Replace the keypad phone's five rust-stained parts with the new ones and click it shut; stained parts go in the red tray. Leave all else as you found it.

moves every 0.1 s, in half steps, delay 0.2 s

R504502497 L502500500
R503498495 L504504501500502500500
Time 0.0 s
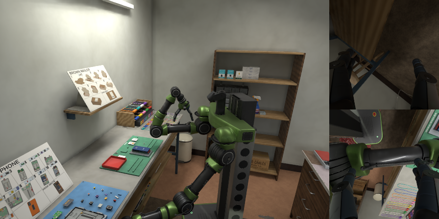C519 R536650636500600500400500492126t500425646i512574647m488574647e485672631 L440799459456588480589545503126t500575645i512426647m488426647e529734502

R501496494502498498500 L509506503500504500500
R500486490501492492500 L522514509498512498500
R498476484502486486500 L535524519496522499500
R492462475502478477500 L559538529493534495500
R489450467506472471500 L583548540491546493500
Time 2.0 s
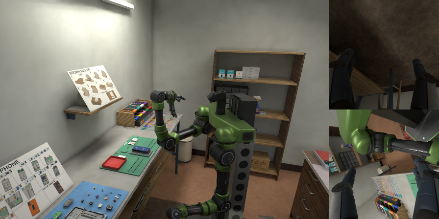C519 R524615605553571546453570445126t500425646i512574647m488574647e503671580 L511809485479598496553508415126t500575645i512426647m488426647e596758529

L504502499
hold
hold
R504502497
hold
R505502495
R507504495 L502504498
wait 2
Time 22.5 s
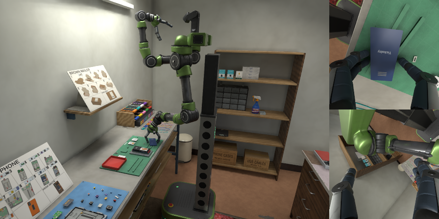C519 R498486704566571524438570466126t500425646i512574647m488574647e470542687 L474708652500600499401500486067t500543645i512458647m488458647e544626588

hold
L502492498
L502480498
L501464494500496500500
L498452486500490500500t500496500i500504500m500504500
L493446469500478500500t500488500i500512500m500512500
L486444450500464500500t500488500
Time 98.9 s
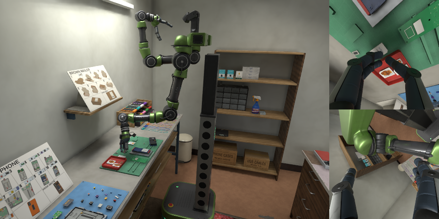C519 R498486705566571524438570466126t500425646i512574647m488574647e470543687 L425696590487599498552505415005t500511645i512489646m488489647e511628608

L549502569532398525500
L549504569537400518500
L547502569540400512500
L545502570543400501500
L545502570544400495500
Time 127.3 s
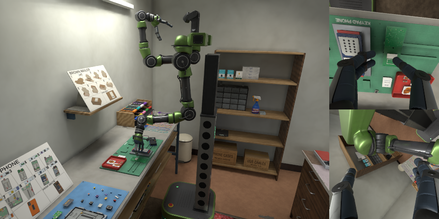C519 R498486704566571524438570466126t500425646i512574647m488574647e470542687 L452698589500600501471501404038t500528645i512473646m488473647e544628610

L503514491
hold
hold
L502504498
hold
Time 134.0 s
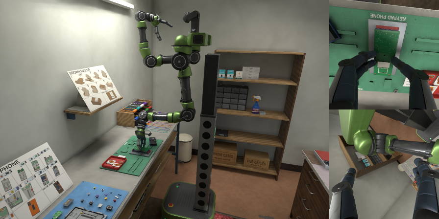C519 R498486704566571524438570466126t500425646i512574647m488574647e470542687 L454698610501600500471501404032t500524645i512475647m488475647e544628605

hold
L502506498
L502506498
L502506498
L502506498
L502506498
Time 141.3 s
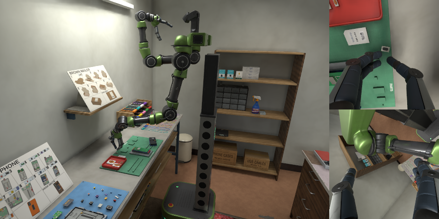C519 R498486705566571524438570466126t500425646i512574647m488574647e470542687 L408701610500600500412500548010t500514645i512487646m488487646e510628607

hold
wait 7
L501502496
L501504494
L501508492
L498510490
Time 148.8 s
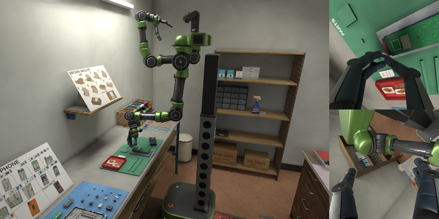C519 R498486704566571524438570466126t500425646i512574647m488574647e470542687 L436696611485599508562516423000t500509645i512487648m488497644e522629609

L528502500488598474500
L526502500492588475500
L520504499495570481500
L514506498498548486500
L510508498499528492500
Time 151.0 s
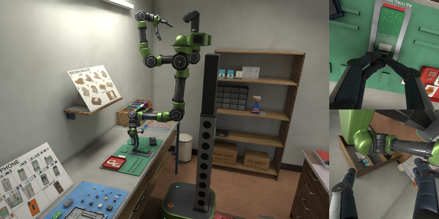C519 R498486704566571524438570466126t500425646i512574647m488574647e470542687 L443698612513599500483502401000t500509645i512487648m488497644e524629610

L501508496
L502510498
hold
L500504500
L500502502
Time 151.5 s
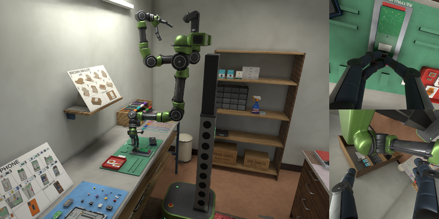C519 R498486704566571524438570466126t500425646i512574647m488574647e470542687 L443699612514599499484501401000t500509645i512487648m488497644e524629610

L499502504502500500500
L500502502507500503500
L502504498511500506500
L503504493516500510500
L505504493516500512500
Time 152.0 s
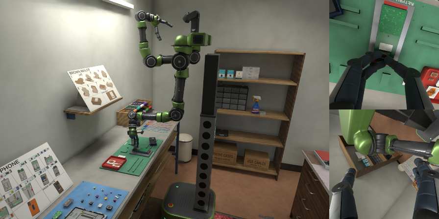C519 R498486704566571524438570466126t500425646i512574647m488574647e470542687 L443699613513599500484502401000t500509645i512487648m488497644e523629610

hold
L505502493
hold
hold
hold
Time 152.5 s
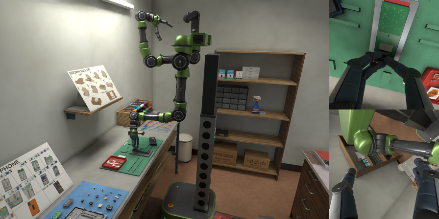C519 R498486704566571524438570466126t500425646i512574647m488574647e470542687 L443699612508599508483509402000t500509645i512487648m488497644e528629609

hold
hold
L502502498
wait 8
Lt500496498i500509496m500498501
Lt500502500i500504498m500493502
Lt500506501i500500498m500489502
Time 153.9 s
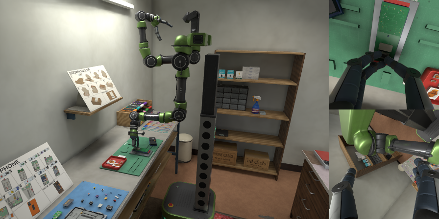C519 R498486704566571524438570466126t500425646i512574647m488574647e470542687 L443699612508599508483509402000t500509644i512486648m488497644e528629609

Lt500506501i500499499
Lt500506501i500498499m500494501
hold
L501500496t500501500i500499500
hold
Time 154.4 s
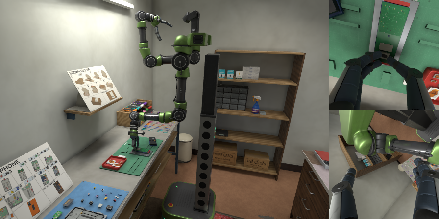C519 R498486704566571524438570466126t500425646i512574647m488574647e470542687 L443699612508599508483509402011t500515645i512486646m488487646e528629609

L502496498t500499500
L502492498
L500486498
L497482496
L493484497
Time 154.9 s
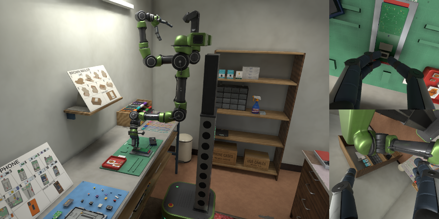C519 R498486704566571524438570466126t500425646i512574647m488574647e470542687 L443698612507599508483509402013t500516645i512485646m488486646e528629609

L491488497
L491494497
L493502497
hold
hold
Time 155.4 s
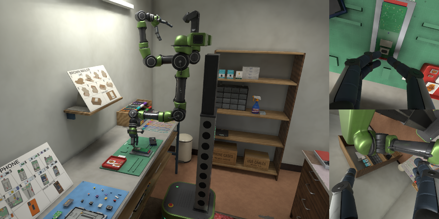C519 R498486704566571524438570466126t500425646i512574647m488574647e470542687 L441695612507599508483509402012t500515645i512485646m488486646e527629609

L502504498
hold
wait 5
L507500503500506500500t500508500i500492500m500492500
L514500510500512500500t500516500i500484500m500483500
L526498526500526502500t500523500i500477500m500477500
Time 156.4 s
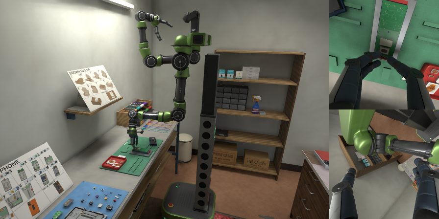C519 R498486704566571524438570466126t500425646i512574647m488574647e470542687 L441696612508599508483509402013t500516645i512485646m488486646e527629609

L537498543498538502500t500521500i500479500m500479500
L550500559499550504500
L560500570497560505500
L565502577499566506500
L565502579499568506500
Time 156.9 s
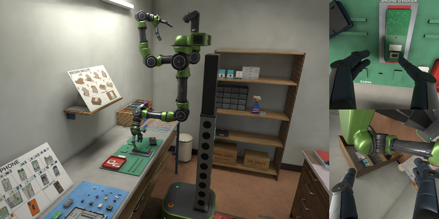C519 R498486704566571524438570466126t500425646i512574647m488574647e470542687 L447695620508600505461508408065t500542646i512460647m488460647e533629607

L567502580499570506500
L567502580499570506500
L567502580501570506500
L567502579503568506500
L567502579503568506500
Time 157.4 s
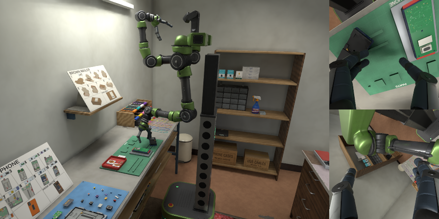C519 R498486704566571524438570466126t500425646i512574647m488574647e470543687 L460695637505600500423503436067t500543646i512458646m488459646e543628599

L564504575503564506500
L555510564503556504500
L545518552503544504500
L530524534502530502500
L519524519
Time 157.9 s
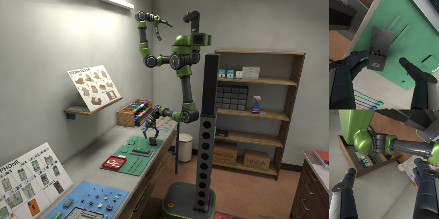C519 R498486704566571524438570466126t500425646i512574647m488574647e470543687 L471696651501600499404500472068t500543646i512458646m488459646e544626589

L509518507502508500500
L504514501
hold
hold
hold
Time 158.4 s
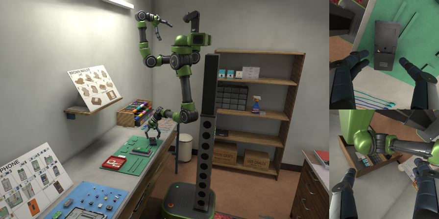C519 R498486704566571524438570466126t500425646i512574647m488574647e470542687 L475699655500600500401500486068t500543646i512458646m488459646e543626587

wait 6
L502506498
L502510498
L502516498
L502520498
L502522498
L502522498
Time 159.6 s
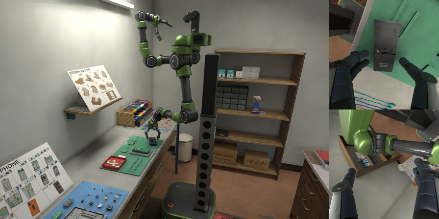C519 R498486704566571524438570466126t500425646i512574647m488574647e470542687 L474701656500600500401500486068t500543646i512458646m488459646e543626588

L504518497
L504514497
hold
hold
hold
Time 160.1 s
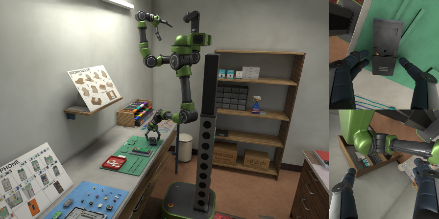C519 R498486704566571524438570466126t500425646i512574647m488574647e470542687 L474704656500600500401500486068t500543646i512458646m488459646e542626588

Lt500496500i500504500m500504500
Lt500495500i500505500m500505500
Lt500495500i500505500m500505500
Lt500495500i500505500m500505500
Lt500495500i500505500m500505500
Lt500495500i500505500m500505500
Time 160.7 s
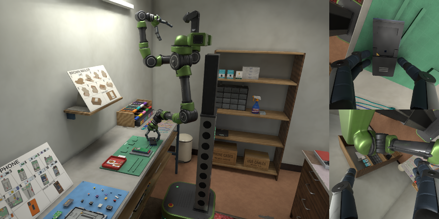C519 R498486704566571524438570466126t500425646i512574647m488574647e470542687 L475705656500600500401500486061t500540646i512462647m488462646e542626588

Lt500495500i500505500m500505500
Lt500499500i500501500m500501500
Lt500484496i500511498m500511498
Lt500470489i500523494m500523494
Lt500460482i500532489m500532489
L502498498
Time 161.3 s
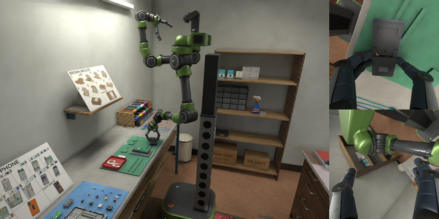C519 R498486704566571524438570466126t500425646i512574647m488574647e470542687 L475705656500600500401500486050t500534646i512467647m488467647e542626588

L502494498i500534489m500534489
L502490498t500463484m500534488
L502488498
L502486498
L502488498
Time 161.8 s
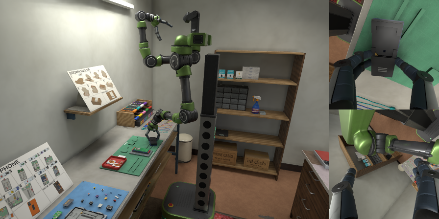C519 R498486704566571524438570466126t500425646i512574647m488574647e470542687 L475704656500600500401500486047t500531644i512467647m488467646e542626588

L502492498
L502496498
L502498498
hold
hold
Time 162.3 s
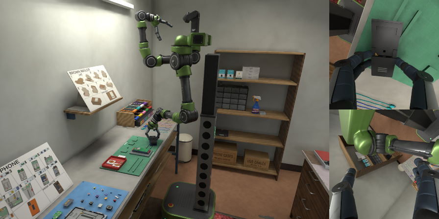C519 R498486704566571524438570466126t500425646i512574647m488574647e470542687 L474702656500600500401500486047t500531644i512467647m488467646e543626588

hold
L498496488500494500500
L492490477500486500500
L479480455500468500500
L467476432498452500500
L453476408498434500500
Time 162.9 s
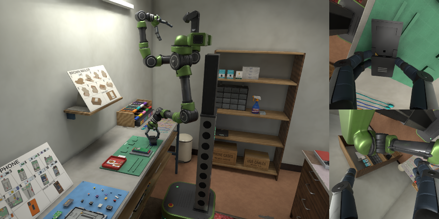C519 R498486704566571524438570466126t500425646i512574647m488574647e470542687 L474701654500600500401500483047t500531644i512467647m488467646e543626588

L445478393496422501500
L439486382496414501500
L436494378496412501500
L436500378496412499500
L439502382496416499500
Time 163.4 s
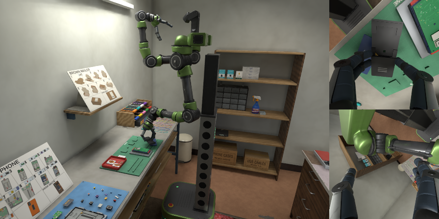C519 R498486704566571524438570466126t500425646i512574647m488574647e470542687 L465696637501600499418500443047t500531644i512467647m488467646e548626593

L447506395496424499500
L456510412496438499500
L468514438496456499500
L482516462
L493514481498488500500
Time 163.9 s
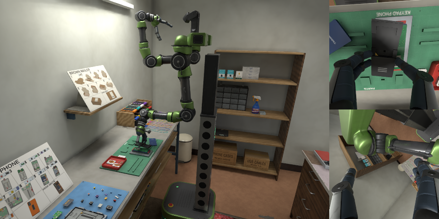C519 R498486705566571524438570466126t500425646i512574647m488574647e470542687 L453696616503600498461500408047t500531644i512467647m488467646e542628604

L498510490
hold
hold
L502504498t500464485i500534488
hold
